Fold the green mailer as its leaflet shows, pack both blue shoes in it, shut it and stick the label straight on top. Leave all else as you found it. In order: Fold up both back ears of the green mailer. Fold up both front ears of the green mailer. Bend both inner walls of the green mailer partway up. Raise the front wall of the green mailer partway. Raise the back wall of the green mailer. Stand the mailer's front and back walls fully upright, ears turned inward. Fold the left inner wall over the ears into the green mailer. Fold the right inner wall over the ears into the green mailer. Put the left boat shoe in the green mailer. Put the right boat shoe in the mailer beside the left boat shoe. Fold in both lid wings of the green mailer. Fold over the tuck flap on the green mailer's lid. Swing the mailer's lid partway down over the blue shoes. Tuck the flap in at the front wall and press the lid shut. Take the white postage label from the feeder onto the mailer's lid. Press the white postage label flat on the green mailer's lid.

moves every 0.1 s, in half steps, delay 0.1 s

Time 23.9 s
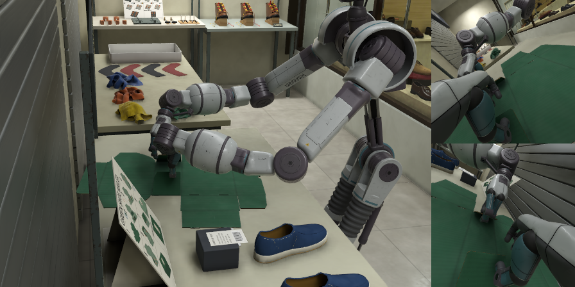C522 R449721752493598481468480407035t524520639i523597642m509554593e558676836 L466722716499598518504518402033t521479639i523404641m508446593e568684651

R505476545485464502500 L501468434521500500500t502501501
R508480548485464500500 L503474436519500499500
R508478550485464500500 L502478446517500499500t501501501
R506478548485468500500 L501482461511500499500
R503486530490480499500 L501492482
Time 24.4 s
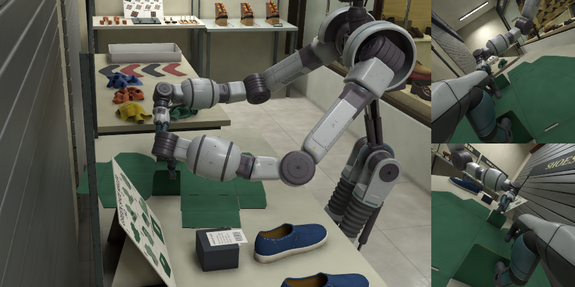C522 R451714763499594466499466406036t523519640i523597642m509554593e554672837 L466714701499594535504535406035t523480640i523404641m508446593e572684643

R501496511 L499498496502500501500
R500500500501498498500
hold
R504498501 L503498497
R523490515 L514490488
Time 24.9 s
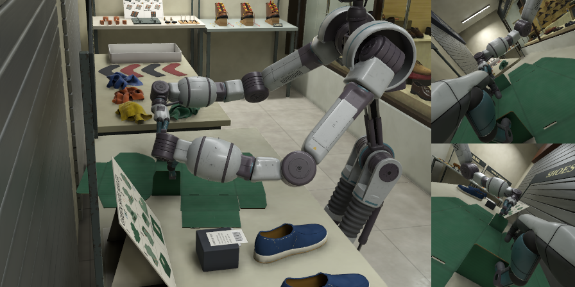C522 R451713766501593464504464407036t523519640i523597642m509554593e552670836 L466713700498593536504536407035t523480640i523404641m508446593e572684642

R545482532 L530482478e524502468
R574486537 L552486472
R595500531e577528576 L571498473
R606510528 L583510475
R604510530 L583510475
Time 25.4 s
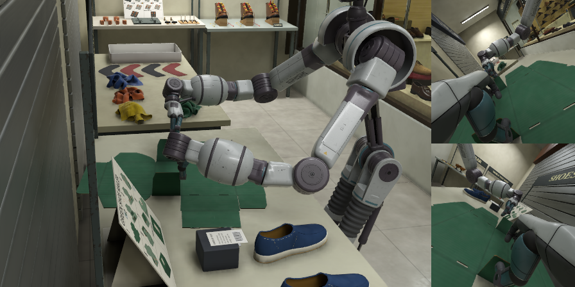C522 R468711773501593464504464407036t523519640i523597642m509554593e564674849 L478711694498593535504536407035t523480640i523404641m508446593e581686635

R604510530 L580510476
R604512530 L580512476
R606510530 L582510477
R604510530e587494564 L583510475
R604510530 L581510474
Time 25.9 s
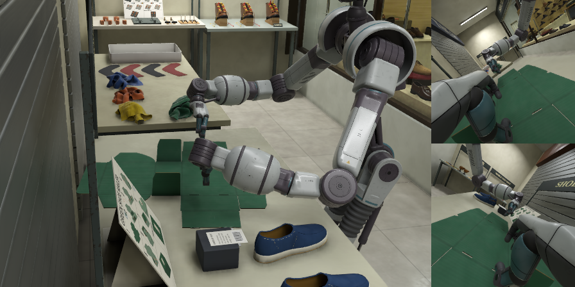C522 R495713781501593464504464407036t523519640i523597642m509554593e588679867 L500713688498594535504535407035t523480640i523404641m508446593e602692624

R604508530 L580510476
R604512530 L580512476
R604512530 L580512476
R604510528 L578516476501500498500
R602514529 L576526477
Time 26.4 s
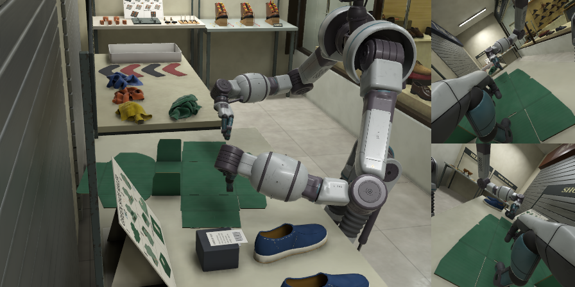C522 R522716788500593464504464407036t523519640i523597642m509554593e612674883 L521716682498593536504536407035t523480640i523404641m508446593e623692616

R590534527 L563544479
R575554527e563476527 L548558481
R552568522 L531560487
R528562517 L517550491
R512538508 L508528494
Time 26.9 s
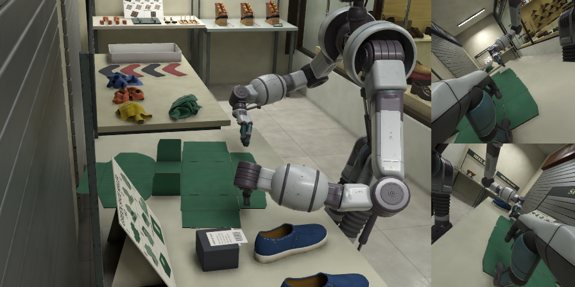C522 R541727795501593464504464407036t523519640i523597642m509554593e631667892 L534728677498593536504536407035t523480640i523404641m508446593e640693613

R503514503
hold
L500500500
R500502500 L500502500
R499512502 L499512504
R499522502 L500522506
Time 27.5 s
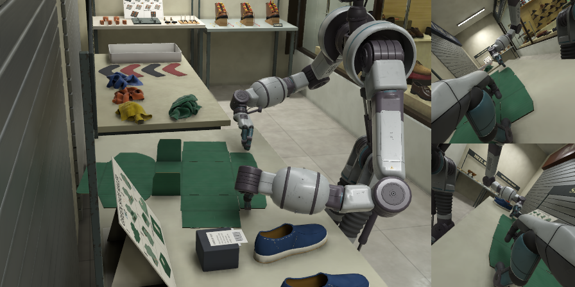C522 R542731796501593464504464407036t523519640i523597642m509554593e632669891 L535730677498593536504536407035t523480640i523404641m508446593e641693613

R500522500500498500500 L503522505
R499516498 L501516502
R500508494 L500508506
R501508490t499500500 L499506510
R500508487 L498506514
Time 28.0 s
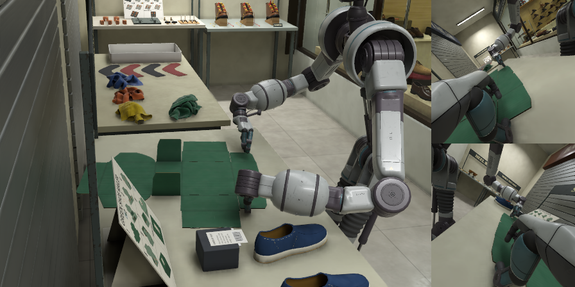C522 R542734796501593464505464407035t524520640i523597642m509554593e632671890 L535734678498594535504535407034t523480639i523404641m508446593e641694614

R500506487 L498506514
R500504487 L498504512
R501500490t499501500 L499500510
R500494492 L500494508
R500486492t499503500 L500486508t500497500
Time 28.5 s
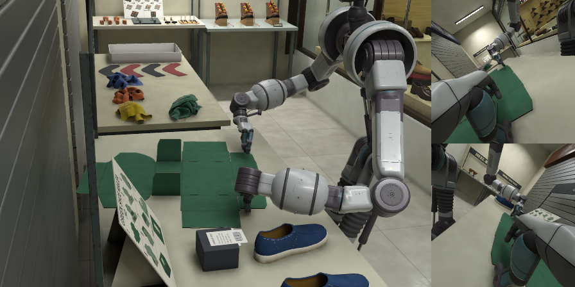C522 R542734794501594465505465406037t523518640i523597642m509554593e632671890 L535734679498594534504534406037t523482640i523404641m508446593e641694614

R500476492 L500476508t500496499
R500470492t498505499 L500470508
R500480492498500499500t498506498 L501480509t499494498
Lt499494498
Rt498506497 Lt499493497
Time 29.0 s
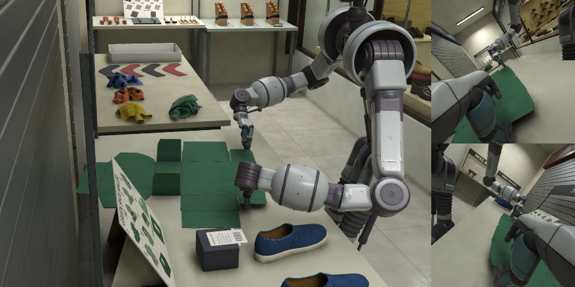C522 R542729794501594465504465406038t524517641i523597642m509554593e631669891 L535729680498594535504535406038t523483641i523404641m508446593e640693613

Rt498506497
R501496490t498507497 L501498509t499493497
R501480484t498507497 L501478519
R502462473 L500458529
R503450463 L500446540t500493497
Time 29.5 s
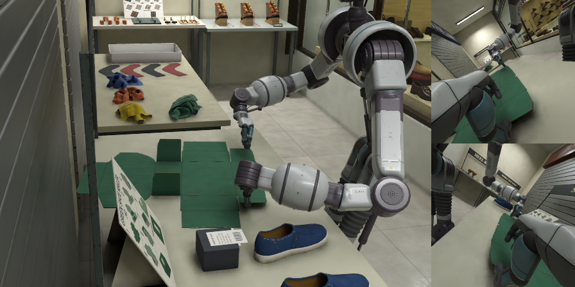C522 R542727794502594465504465406037t523518641i523597642m509554593e631668892 L535727680498594534504534406036t523482640i523404641m508446593e640693613

R503452455t498507497 L500450548t500493497e485510514
R503458449t498507497 L499458558t500493498
R499460449 L495462559t500500501
R501466448t500498501 L496470561t501504502
R505480443t501495502 L499486565502498501500t501505502
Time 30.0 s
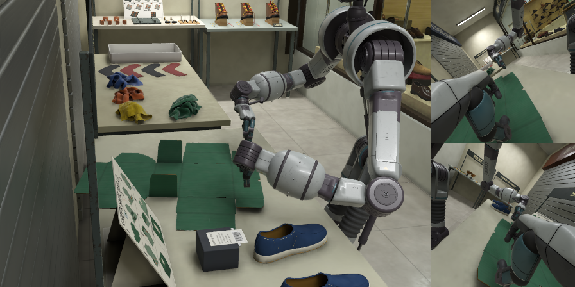C522 R543715783502594465504465407030t521525637i523597642m509554593e627668891 L534714692499594535504535406030t522475638i523404641m508446593e635694615

R506494439500500500500t502495502 L497504566498492499500
R504508439502500501500 L492514562494482500500
R503520440508500500500 L489522557490474499500
R501524442512500502500 L489524551488468498500
R503524442514500502500 L489522549486466498500
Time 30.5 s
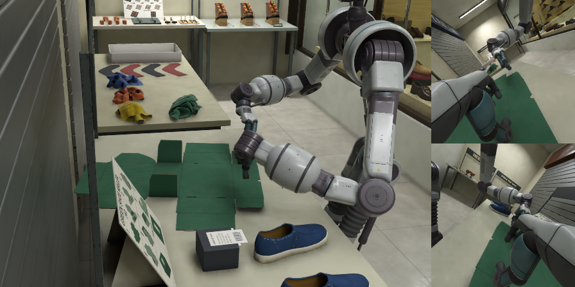C522 R544715768502594467504467406035t523520639i523597642m509554593e621675884 L533716708496595530515531406035t523480640i523404641m508446593e633699622

R503526442516500501500 L489522545486464498500e513530546
R502530444518500501500 L487526542487464496500
R503538449516500501500 L488532538487466496500
R501542454512500502500 L490538534489470497500
R503546461510500501500 L492544533492478498500
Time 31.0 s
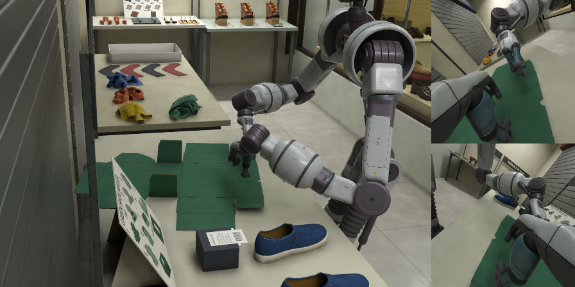C522 R544723754501598481505481402035t523520639i523597642m509554593e611684874 L529722719493598516544518412035t523480640i523404641m508446593e635706633

R502544471 L496546528496488499500
R501532484 L499536516
R500504500 L502502499
R500472515 L504464478501504502500
R499452531494500500500 L507446464507518504500e491476455
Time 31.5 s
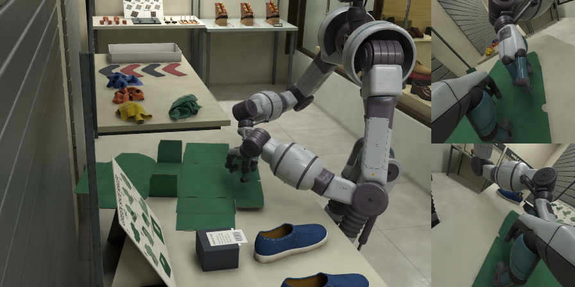C522 R545731748501599486505486401035t523520639i523597642m509554593e610689868 L528731724493599512553514416035t523480640i523404641m508446593e637709640

R500450542490500499500 L513450458511530505500e490470443
R496454553484500499500 L511460455513534506500
R498460560482500499500 L513470456515536505500
R497464566480500498500 L512474453516536503500
R497470564480500498500 L511478449516536503500
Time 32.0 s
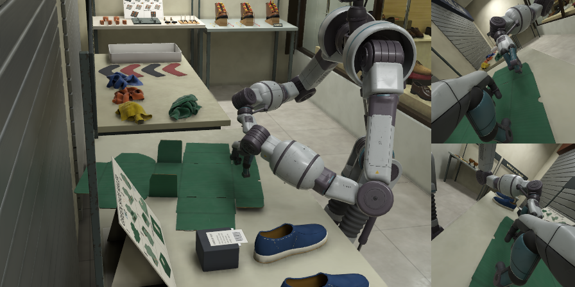C522 R544719759501597476505476403035t523520639i523597642m509554593e614680879 L531719714492597523531524408035t523480640i523404641m508446593e635702627

R496478553484500497500 L511480449514536502500
R499484539488500498500 L510480453513532500500
R498490520 L505486468509522498500
hold
R499500502
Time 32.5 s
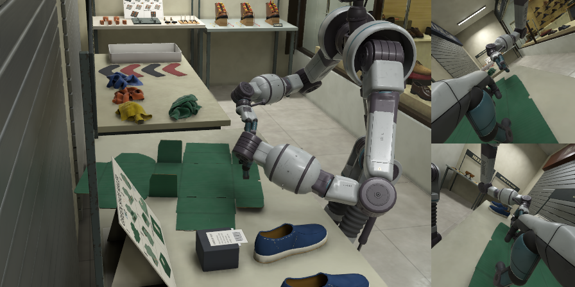C522 R543713770501593464504464407035t523520639i523597642m509554593e622673887 L534713703498594535505535407035t523480640i523404641m508446593e632695617

L500500500
hold
hold
R488494526 L493492475
R474488553 L484484449e499488483
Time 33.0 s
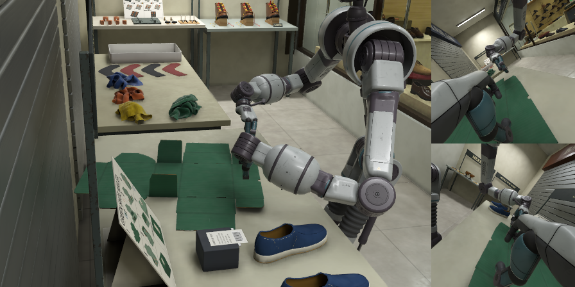C522 R543713770502593464504464407035t523520639i523597642m509554593e622673887 L534713703499593536504536407035t523480640i523404641m508446593e631695617

R451492571 L470490428
R436506574 L460506419
R426512578 L451512412
R424514579 L451514412
R426514580 L451516412
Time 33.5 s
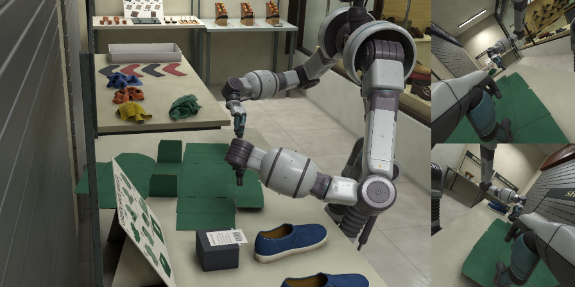C522 R531713788502593464504464407035t523520639i523597642m509554593e619669889 L526712685499593536504536407035t523480640i523404641m508446593e628691612

R426512578 L453514413
R426512578 L453514413
R424514577 L453514413
R424514579 L451514412
R426516578 L453518415
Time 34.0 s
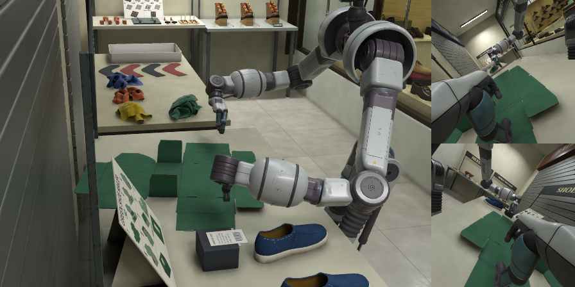C522 R512716808502593463504463407035t523520639i523597642m509554593e610670886 L514716662499593536504537407035t523480640i523404641m508446593e620686609

R432532571e450498480 L456534424
R442550562 L465552437
R459562546 L475562457
R477562527 L485558474
R492540512 L493536489
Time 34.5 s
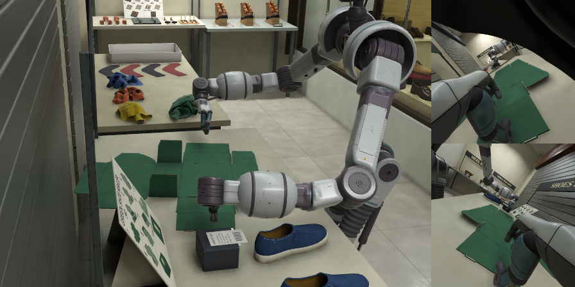C522 R496726825502593463504463407035t523520639i523597642m509554593e598671880 L504726644499593537504537407035t523480640i523404641m508446593e610683609

R499514504
hold
hold
hold
hold
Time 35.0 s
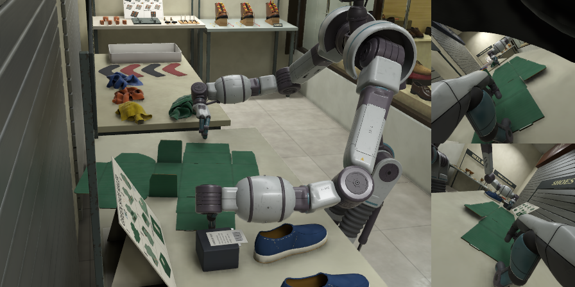C522 R495731827502593464504464407035t523520639i523597642m509554593e596673878 L503730642498593536504536407035t523480640i523404641m508446593e609684610

R522492475500502500500 L513492512500502500500
R548484452500504500500 L530482526500504500500
R570478434500504500500 L545474537500504500500
R578474428499504502500e569492534 L552472543500504500500
R583478425498504501500 L554482548500504500500
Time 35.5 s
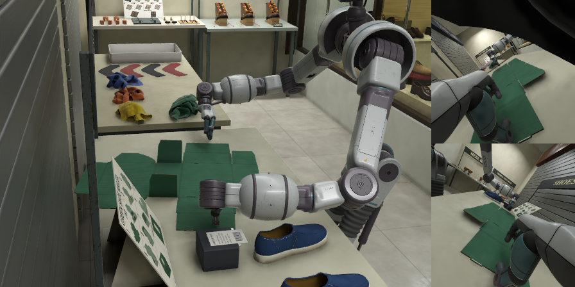C522 R503728819501594465502465407035t523520639i523597642m509554593e605673882 L508727647499593536502536407035t523480640i523404641m508446593e614685609

R589488429498504499500 L555492552502504501500
R591498434 L555500554
R596504439 L555504552
R597508442 L553508552
R597508444e557486517 L552508549
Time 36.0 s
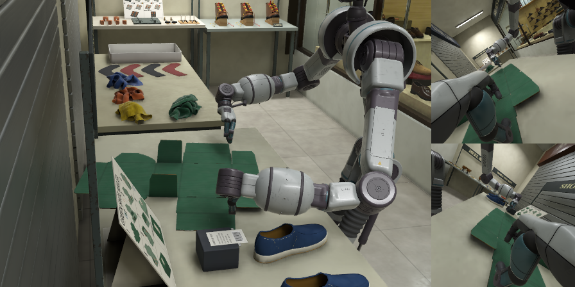C522 R525726801500594465500465406035t523520639i523597642m509554593e622670889 L522725660499594535500535406035t523480640i523404641m508446593e628687608

R584506450e545486516 L542508542
R566506462e534490510 L530506532
R536506478 L518504518
R511500493
hold
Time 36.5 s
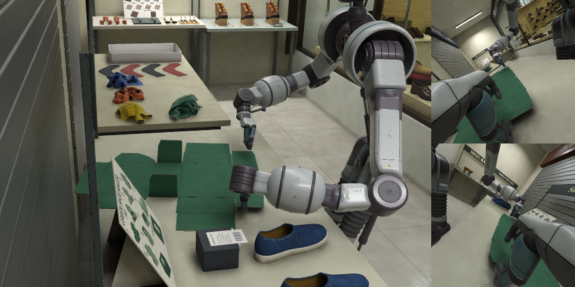C522 R545727790499594465500465406035t523520639i523597642m509554593e633667892 L532727670499593536500536407035t523480640i523404641m508446593e636690609

hold
R497510495 L496514505
R496518493 L495526509
R498522493 L496526507
R497514497 L497516503
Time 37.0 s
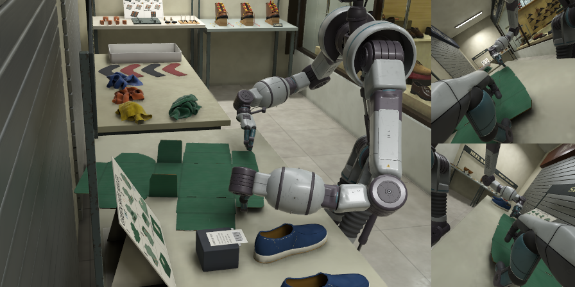C522 R544729789500593464500464407035t523520639i523597642m509554593e633669891 L532729671500593536500536407035t523480640i523404641m508446593e636691610

R500508494 L499510504
R501504490 L501506509
R502502488 L500500513t499500500
R500500487t499501501 L500498513
R501492490 L500490513
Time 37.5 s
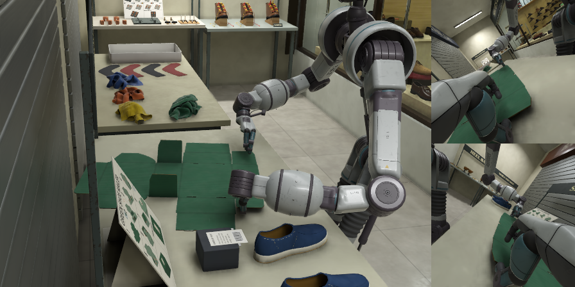C522 R544731787500593464500464407037t523518640i523597642m509554593e632671890 L531732672500593536500536407037t523482640i523404641m508446593e636692612

R501486490t498503500 L500484513
Rt499505499 L501486511t500496499
R500498492498500499500
Rt499506498 Lt500495498
hold
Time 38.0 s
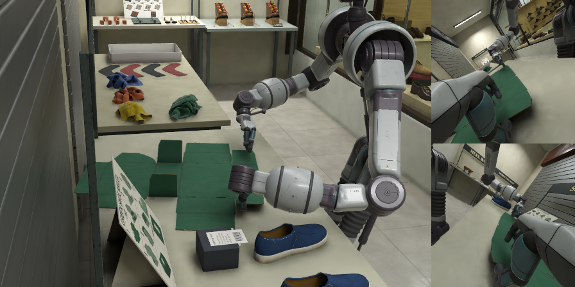C522 R544729786500594465500465406037t523518641i523597642m509554593e632670890 L531729673500594535500535406037t523482640i523404641m508446593e635691611

hold
R499500498t499502499
L500498500500500500500t500499500
Lt500500501
Rt500499500 L500502500
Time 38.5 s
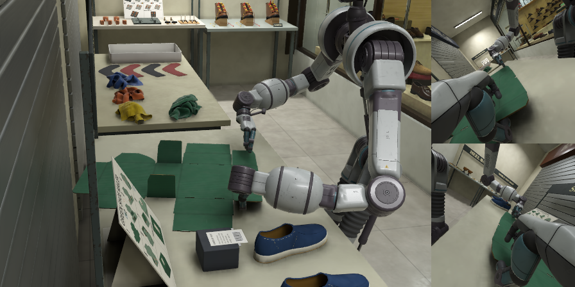C522 R544729785500593464500464407032t522523639i523597642m509554593e632671890 L531729674500593536500536407033t523478639i523404641m508446593e635691611

R499498502t501498501 L501506502t500501501
R501498504t501498501 L500510506500502500500
R501496504t501498501 L501514509500504500500
R500494500 L501512509t500501500
R498472487498502499500 L501508504
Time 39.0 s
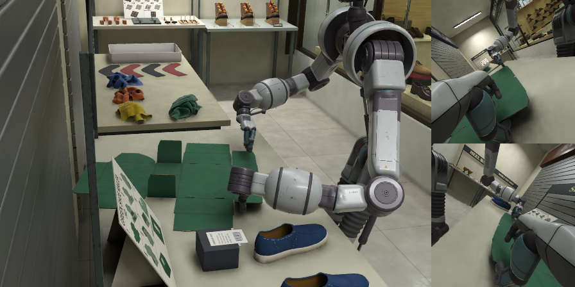C522 R544729786500593464500464407035t523520640i523597642m509554593e632670890 L532731675500593536499536407034t523479640i523404641m508446593e635692612

R495454469498504499500
R490462436494504500500
R488486409489502501500
R488502394487500500500
R486500393487500500500
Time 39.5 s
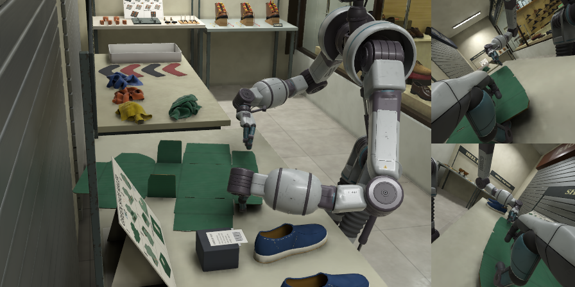C522 R542722774499592460498460408035t523520640i523597642m509554593e628675886 L532732676501593536498536407035t523480640i523404641m508446593e635692613

R486500393487500500500 L500500500
R487504398489500501500
R491522420491500501500
R494540446493500502500
R497546474496502501500
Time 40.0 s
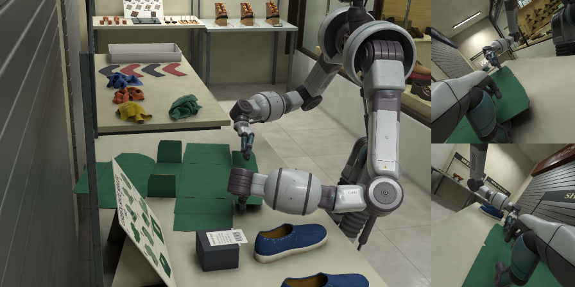C522 R539723747500587452499452413035t523520640i523597642m509554593e621691869 L532732676501593536498536407035t523480640i523404641m508446593e635692613

R500540492
R500532500
R501526504 L501500502
R502514513500496500500 L509500511500498500500
R505512525500494500500 L516500524500496500500
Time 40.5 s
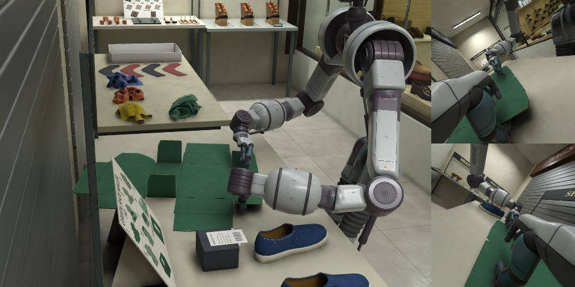C522 R539732744499587450498450413034t523521640i523597642m509554593e622695864 L532732676500593536498536407035t523480640i523404641m508446593e635692613

R503510532498494499500 L518500529500494500500t501500500
R504510535498494499500t500494501 L518498531500494500500
R504510535498494499500t500493501 L520498531500494500500
R505510533496494499500t500492500 L517498528500494500500
R502510521496496499500t500491500 L509500517
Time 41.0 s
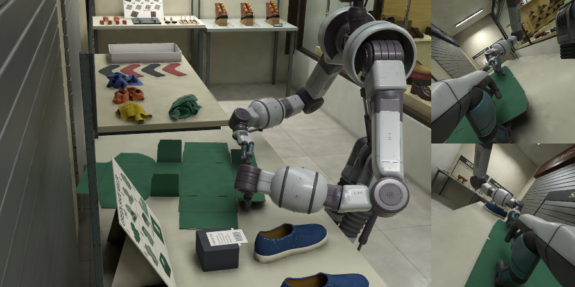C522 R540733751501587451503451413030t523525640i523597642m509554593e622692868 L537732683499593536503536407035t523481640i523404641m508446593e641694614

Rt500490500
Rt501490501
Rt501490501 L498500499
Rt501490501
Rt501489501
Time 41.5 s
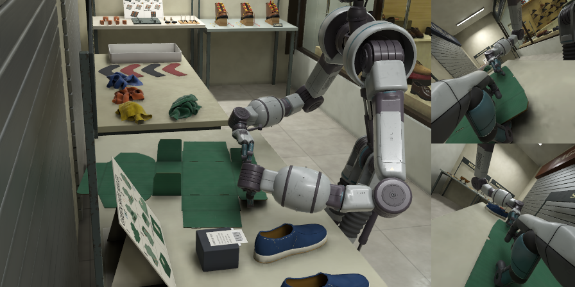C522 R540733753502587452504452413032t523523639i523597642m509554593e622691869 L538732685498593536504536407035t524481640i523404641m508446593e642694614

hold
Rt501489501 L497498503t499500500
Rt501488501
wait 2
R501512504t500489500 L497478510
L494456519
